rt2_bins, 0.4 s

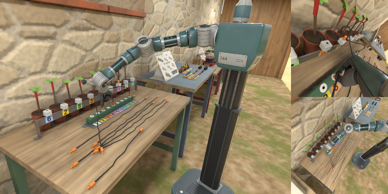R 470 -575 82, 4 -5 -100, -77 -64 0, 0, tips 16 38 125, 17 53 126, 6 44 67, -10 41 60, -22 41 54. Base. Camera 1036 318 558, -68 -63 -37, -70 72 6

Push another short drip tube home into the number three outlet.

0 126 129 122 128 128 128 255 128 128 128 128 128 128 128 128 128 128 128 128 128 128 128 128 128 128
